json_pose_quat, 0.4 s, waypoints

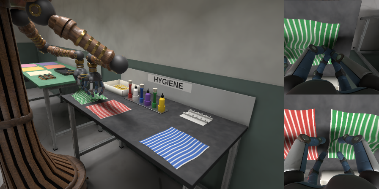R 447 -35 67, 0 -1 -100, 71 70 0, 62, tips 0 -41 178, 42 1 179, -1 41 178, -41 0 179. L 446 179 64, 0 0 -100, -71 71 0, 0, tips 0 3 181, 15 0 172, 4 -11 174, -9 -6 183. Base. Camera -206 -1243 529, 66 67 -33, 72 -70 2
{"right": {"position": [0.447, -0.035, 0.067], "rotation": [0.001, 0.384, 0.923, -0.003], "gripper": 0.062, "thumb": [0.000, -0.041, 0.178], "index": [0.042, 0.001, 0.179], "middle": [-0.001, 0.041, 0.178], "ring": [-0.041, 0.000, 0.179]}, "left": {"position": [0.446, 0.179, 0.064], "rotation": [0.001, -0.382, 0.924, 0.001], "gripper": 0.000, "thumb": [0.000, 0.003, 0.181], "index": [0.015, 0.000, 0.172], "middle": [0.004, -0.011, 0.174], "ring": [-0.009, -0.006, 0.183]}, "base": [0.000, 0.000, 0.000]}

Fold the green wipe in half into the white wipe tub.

{"right": {"position": [0.447, -0.032, 0.066], "gripper": 0.061, "thumb": [0.000, -0.040, 0.179], "index": [0.041, 0.001, 0.179], "ring": [-0.040, 0.000, 0.179]}, "left": {"thumb": [0.000, -0.015, 0.170], "index": [0.008, 0.000, 0.168], "middle": [0.000, 0.000, 0.167], "ring": [0.022, 0.000, 0.164]}}
